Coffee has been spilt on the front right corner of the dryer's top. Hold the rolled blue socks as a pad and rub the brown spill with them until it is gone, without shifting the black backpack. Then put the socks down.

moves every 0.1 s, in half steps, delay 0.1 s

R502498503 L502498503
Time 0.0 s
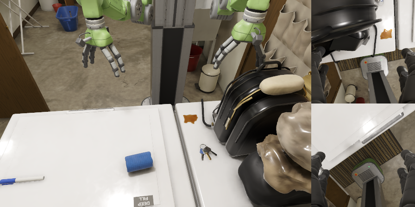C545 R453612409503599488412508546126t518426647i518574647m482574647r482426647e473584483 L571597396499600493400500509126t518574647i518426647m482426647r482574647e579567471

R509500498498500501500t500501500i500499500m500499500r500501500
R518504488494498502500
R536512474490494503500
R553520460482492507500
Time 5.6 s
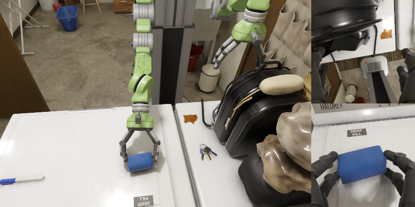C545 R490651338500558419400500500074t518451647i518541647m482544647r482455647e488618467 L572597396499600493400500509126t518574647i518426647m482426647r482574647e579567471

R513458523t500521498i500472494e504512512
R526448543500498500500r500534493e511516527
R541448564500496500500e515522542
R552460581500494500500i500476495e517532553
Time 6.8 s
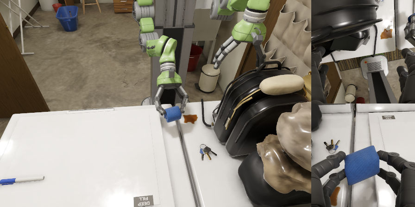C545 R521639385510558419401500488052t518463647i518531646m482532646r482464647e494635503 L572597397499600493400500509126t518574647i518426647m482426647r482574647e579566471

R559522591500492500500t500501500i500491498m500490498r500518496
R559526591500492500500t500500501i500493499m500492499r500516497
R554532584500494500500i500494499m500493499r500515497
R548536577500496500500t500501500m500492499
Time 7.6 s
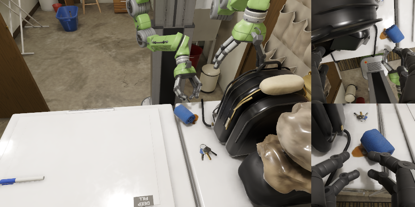C545 R539651412515558420402499481041t518468647i518525646m482525646r482475645e489640523 L572597397499600493400500509126t518574647i518426647m482426647r482574647e579566471

hold
hold
R490496503500498500500t500498500i500503500m500504500r500497500
R481496505500496500500t500492500i500509500m500509500r500491500
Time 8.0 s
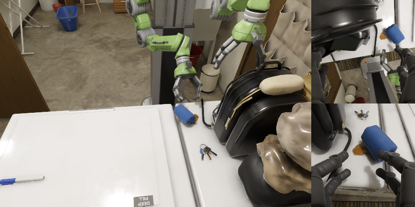C545 R539651413515558420402499481049t518467647i518532647m482532647r482468646e489640523 L572597396499600493400500509126t518574647i518426647m482426647r482574647e579566471

R475496504500494500500t500487500i500514500m500514500r500486500
R471496502503492500500t500484500i500517500m500517500r500483500
R470496501503490500500t500483500i500518500m500518500r500482500
R472496497500488500500t500487500i500514500m500514500r500486500
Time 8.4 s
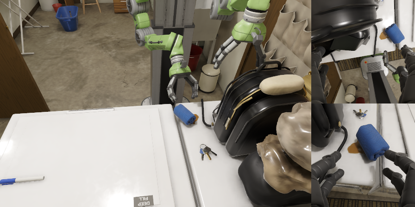C545 R533651413520559422403500475085t518449647i518550647m482551647r482449647e487640526 L572597397499600493400500509126t518574647i518426647m482426647r482574647e579566471

R475498492500488500500
R479500486503490500500
R485502481503490500500
R493504478500490500500
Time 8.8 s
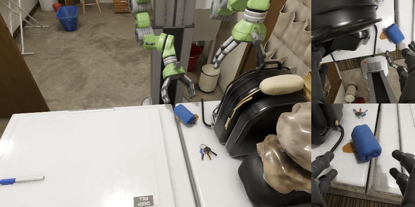C545 R528651410526560425406500467101t518442647i518558647m482559647r482442647e487640525 L572597397499600493400500509126t518574647i518426647m482426647r482574647e579566471

R498506476500492500500
R503504475500494500500
R507506477
R508506478
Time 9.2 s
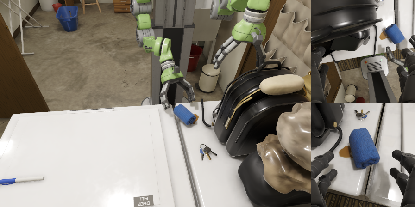C545 R529652405530560426407500462101t518442647i518558647m482559647r482441647e488640521 L572597396499600493400500509126t518574647i518426647m482426647r482574647e579566471

R510506477
R510508477
R511506478
R511506478
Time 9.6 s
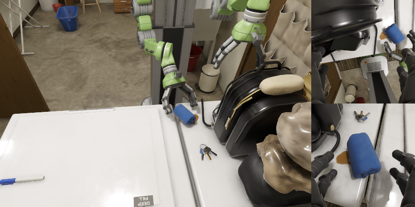C545 R531654399530560426407500462101t518442647i518558647m482559647r482441647e490640516 L572597397499600493400500509126t518574647i518426647m482426647r482574647e579566471

R509506480500500500500
R508504484
R504502492
R502500499
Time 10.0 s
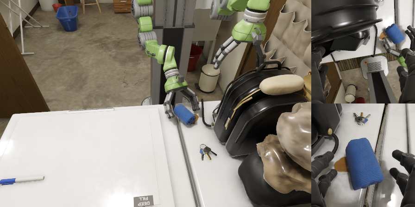C545 R532655395530561426407500462101t518442647i518558647m482559647r482441647e491639512 L572597396499600493400500509126t518574647i518426647m482426647r482574647e579566471

hold
hold
hold
Rt500503500i500498500m500499500r500502500
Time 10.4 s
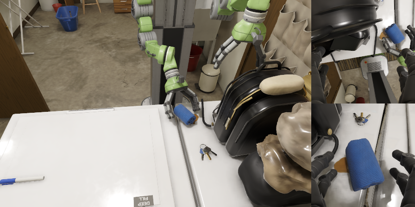C545 R532655395530561426407500462101t518442647i518558647m482559647r482441647e491639512 L572597397499600493400500509126t518574647i518426647m482426647r482574647e579566471

Rt500509500i500492500m500493500r500508500
Rt500512500i500489500m500489500r500511500
Ri500489500m500489500r500511500
Ri500489500m500489500r500512500
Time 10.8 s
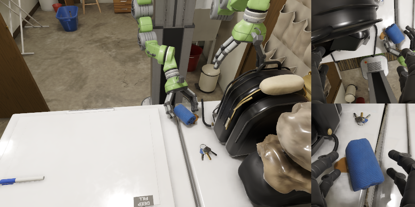C545 R532655395530561426407500462079t518453647i518548647m482549647r482451647e491639512 L572597396499600493400500509126t518574647i518426647m482426647r482574647e579566471

Rt500503500i500488500m500489500r500512500
Rt500504500i500488500m500489500r500512500
Rt500506500i500495500m500489500r500505500
Rt500508500i500495500m500501500r500499500
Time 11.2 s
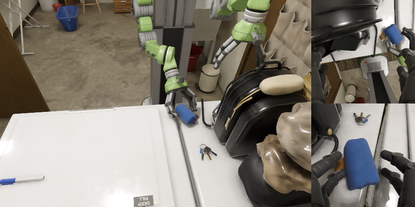C545 R532655395530561426407500462064t518457647i518537647m482541647r482461647e491639512 L572597396499600493400500509126t518574647i518426647m482426647r482574647e579566471

Ri500499500m500500499r500501500
Rt500505499i500488498m500488498r500513498
Rt500513497i500475493m500471494r500527494
Rt500523494i500465487m500459487r500538488
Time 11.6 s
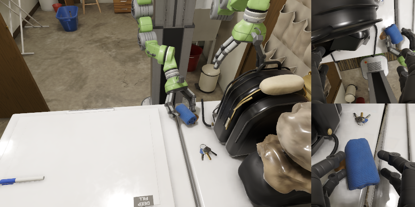C545 R532656395530561426407500462053t519462647i518531646m482540646r482462647e491639512 L572597396499600493400500509126t518574647i518426647m482426647r482574647e579566471

Rt500523494i500469489m500461488r500538488
R500498500i500474490m500465489
R505500493i500476491m500468490r500536487
R512504486r500534488
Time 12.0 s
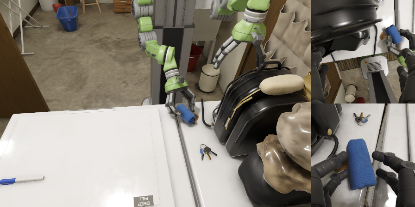C545 R533656394530561426407500463038t519468646i518522644m482531645r482468646e491639512 L572597397499600493400500509126t518574647i518426647m482426647r482574647e579566471

R518504478r500531489
R522504473t500515496m500472491r500529490
R520504474r500527490
R516504482i500482493m500474492
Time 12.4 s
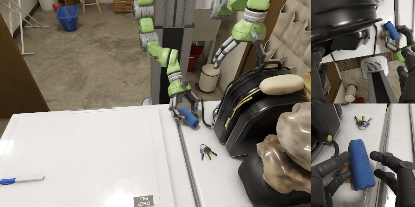C545 R536656389530560426407500463031t518472645i518519644m482528644r482473645e493638507 L572597397499600493400500509126t518574647i518426647m482426647r482574647e579566471

R513506500
R512506521
R516506543r500525491
R519504556m500476493
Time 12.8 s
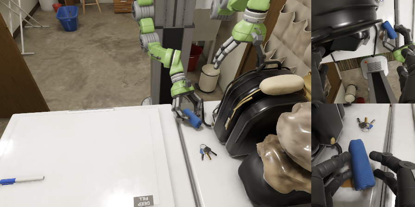C545 R539656390530560426407500463030t518472645i518518644m482527644r482474645e494638505 L572597396499600493400500509126t518574647i518426647m482426647r482574647e579566471

R520504561i500484493r500524491
R518506558t500512496m500477493
R513506548i500485494r500524492
R509506537
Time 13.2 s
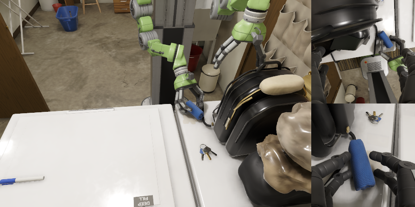C545 R543656401530560426407500463030t518472645i518518644m482527644r482474645e493640514 L572597397499600493400500509126t518574647i518426647m482426647r482574647e579566471

R497506512
R486506488
R475504469m500478494
R471504457
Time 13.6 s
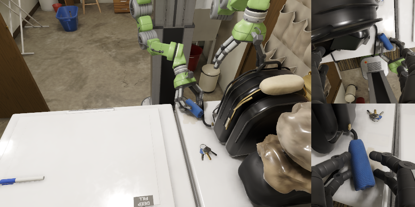C545 R541656401530560426407500462030t518472645i518518644m482527644r482474645e492640514 L572597397499600493400500509126t518574647i518426647m482426647r482574647e579566471

R470506450
R470504450
R475504459
R482506474r500524491
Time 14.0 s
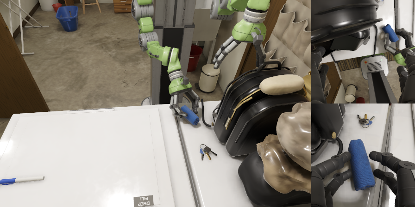C545 R536656392530561426407500462030t518472645i518518644m482527644r482474645e493639509 L572597397499600493400500509126t518574647i518426647m482426647r482574647e579566471

R491504502
R497504528
R504506553
R508506571
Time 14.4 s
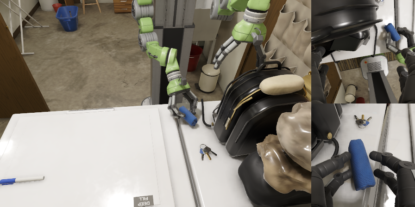C545 R535656393530560426407500463030t518472645i518518644m482527644r482474645e493639509 L572597396499600493400500509126t518574647i518426647m482426647r482574647e579566471

R508506578
R507506576
R506506562
R505506547
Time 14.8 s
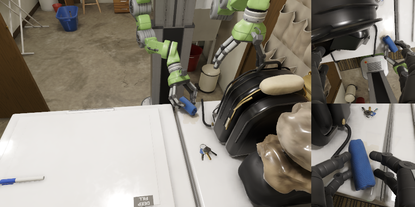C545 R536656408530560426407500463030t518472645i518519644m482527644r482474645e489640521 L572597397499600493400500509126t518574647i518426647m482426647r482574647e579566471

R501506527
hold
Ri499485494m499477493
Ri499485494m499477493
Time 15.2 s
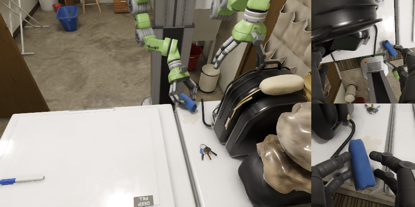C545 R537656412530560426407500462030t518472645i518519644m482527644r482474645e487640525 L572597397499600493400500509126t518574647i518426647m482426647r482574647e579566471

R499502506i499485494m499477493
R498488504i499485494m499477493r499524491
R492472499i499485494m499477493r499524491
R472452484500504500500i499485494m499477493r499524491
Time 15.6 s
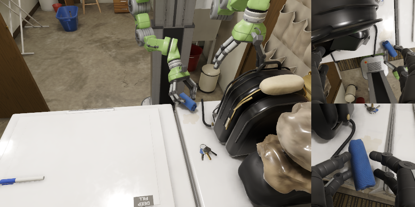C545 R536653412530561426407500462030t518472645i518518644m482527644r482474645e487640525 L572597397499600493400500509126t518574647i518426647m482426647r482574647e579566471

R449444469500508500500i499485494m499477493r499524491
R430452454500512500500i499485494m499477493r499524491
R419470447500516500500i499485494m499477493r499524491
R414482443500518500500t501512496i499485494m499477493r499524491
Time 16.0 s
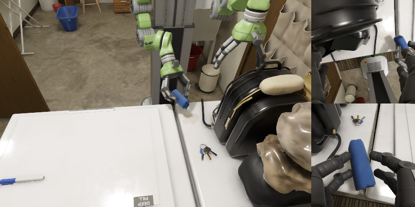C545 R524645404525561425405500469030t518472645i518518644m482527644r482474645e489638520 L572597397499600493400500509126t518574647i518426647m482426647r482574647e579566471

R411490443498520501500i499485494m499477493r499524491
R411498443498522501500i499485494m499477493r499524491
R412504445500522500500t500509497i499489496m499483495r499518494
R415512445500520500500t500503499i500496499m500494499r500506498
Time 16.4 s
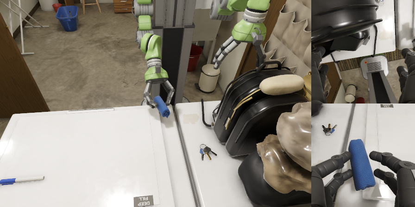C545 R505643391514561422402500483030t519473645i518519644m482527644r482474645e489637511 L572597396499600493400500509126t518574647i518426647m482426647r482574647e579566471

R418520448498516501500t500499500i500501500m500501500r500499500
R438524460498510501500t500499500i500501500
R459524474
R472524484
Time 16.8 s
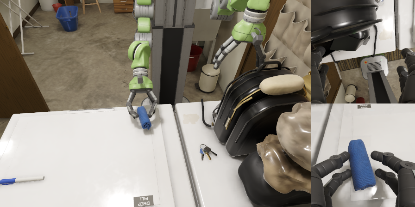C545 R489648381507561421400501492035t518470645i518521644m482530645r482471645e487637504 L572597396499600493400500509126t518574647i518426647m482426647r482574647e579566471

R483524491501502502500
R492518496i500498499m500497500
Rt500502500i500497499r500504499e499530493
Rt500499502i500501502m500499502r500501501
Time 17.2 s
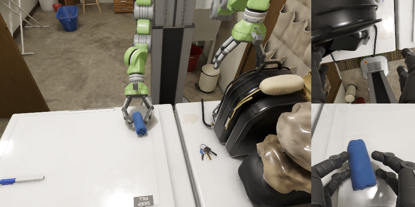C545 R485652379506561421400500493037t518469645i518522644m482531645r482470645e486638501 L572597396499600493400500509126t518574647i518426647m482426647r482574647e579566471

Rt500503501i500496501m500494500r500506500e499526493
Rt500506500i500491499m500489499r500511499e499526493
Rt500505499i500493498m500490498r500510498e499526493
R501502502500500500500t500504499
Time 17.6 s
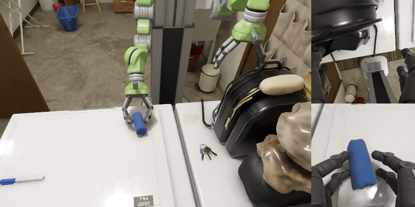C545 R485652379506561421400500493037t519470646i518522646m482532647r482469646e486639502 L572597397499600493400500509126t518574647i518426647m482426647r482574647e579566471

Rt500503500i500496499m500494499r500507499
Rt500501500i500499500m500498500r500502500
Rt500499500i500501500m500501500r500499500
Rt500498500i500502500m500502500r500498500
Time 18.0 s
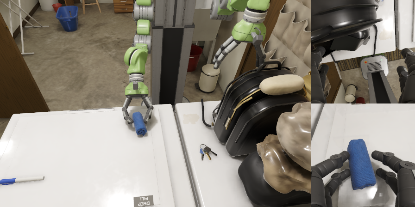C545 R486652379506561421400500493038t519469646i518523646m482532647r482468647e486639502 L572597397499600493400500509126t518574647i518426647m482426647r482574647e579566471

Rt500498500i500502500m500502500r500498500
Rt500497500i500503500m500502500r500498500
Rt500493500i500509500m500506500r500494500
Rt500486500i500522500m500511500r500487500
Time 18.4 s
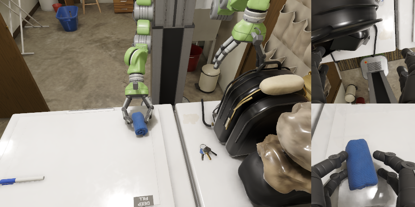C545 R486652379506561421400500493046t519465646i518527646m482536647r482464647e486639502 L572597396499600493400500509126t518574647i518426647m482426647r482574647e579566471

Rt499482500i500528500m500513500r500485500
Rt499490500i500518500m500508500r500491500
Rt500498500i500505500r500497500
Rt500503500i500498500
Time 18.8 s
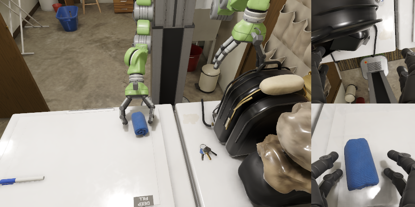C545 R486653379506561421400500493084t518450646i518551646m482547647r482452647e486639502 L572597396499600493400500509126t518574647i518426647m482426647r482574647e579566471

R501496504t500498500i500501500m500504500r500496500
R500490510t500491500i500508500m500510500r500491500
R499480521t500487500i500514500m500515500r500486500
R498466532503500500500t500485500i500517500m500517500r500483500
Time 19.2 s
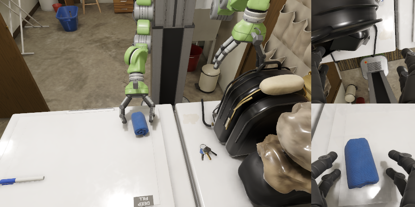C545 R486651380506561421400500493093t518445647i518554647m482554647r482446647e486639502 L572597396499600493400500509126t518574647i518426647m482426647r482574647e579566471

R497452541t500483500i500517500m500517499r500483499
R496436547506500501500t500489500
R496428547508500501500m500506500
R497430538t500498500r500498500
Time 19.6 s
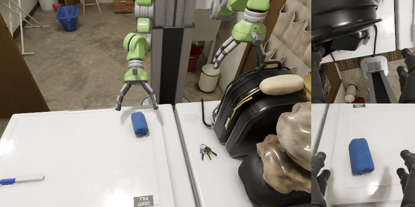C545 R485638390505564423400500493126t518427647i518574646m482574646r482427646e485637505 L572597397499600493400500509126t518574647i518426647m482426647r482574647e579566471

R500438528506500501500t500499500
R499454518
R500470513
R501486507
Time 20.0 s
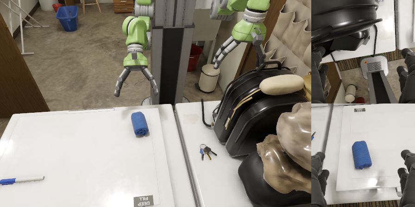C545 R484628395505566425400500493126t518426647i518574647m482574647r482426646e485634503 L572597396499600493400500509126t518574647i518426647m482426647r482574647e579566471

hold
R501496502
hold
hold
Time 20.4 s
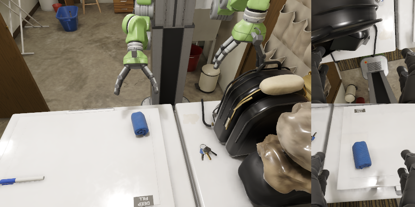C545 R484628395505566425400500493126t518426647i518574647m482574647r482426646e485634502 L572597396499600493400500509126t518574647i518426647m482426647r482574647e579566471

hold
hold
hold
hold
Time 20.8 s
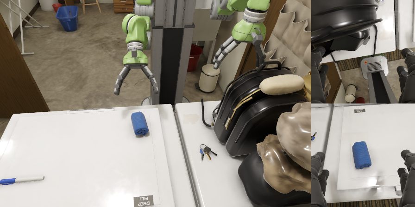C545 R484628395505566425400500493126t518426647i518574647m482574647r482426646e485634502 L572597396499600493400500509126t518574647i518426647m482426647r482574647e579566471

hold
hold
hold
hold
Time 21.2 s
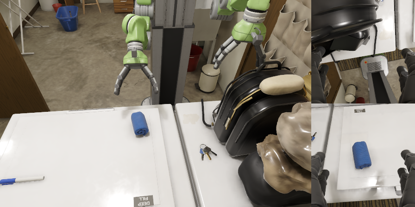C545 R484628395505566425400500493126t518426647i518574647m482574647r482426646e485634502 L572597396499600493400500509126t518574647i518426647m482426647r482574647e579566471

hold
hold
hold
hold
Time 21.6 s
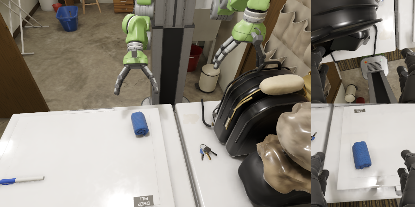C545 R484628395505566425400500493126t518426647i518574647m482574647r482426646e485634502 L572597396499600493400500509126t518574647i518426647m482426647r482574647e579566471

done
